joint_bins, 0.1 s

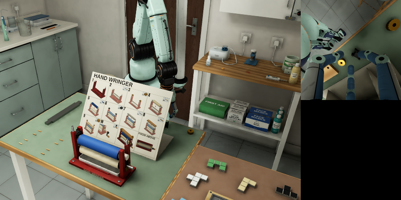R joints -50 20 136 -1 26 32, 178 257 66, -11 -2 -99, 94 33 -11, 41, tips 0 -29 146, 25 14 146, -25 14 146. Torso joints 301. Base. Camera 1256 749 816, -76 -41 -50, -48 88 1

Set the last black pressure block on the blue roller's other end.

127 131 127 126 129 130 74 128 128 128 128 128 128 128 128 128 128 128 128 128
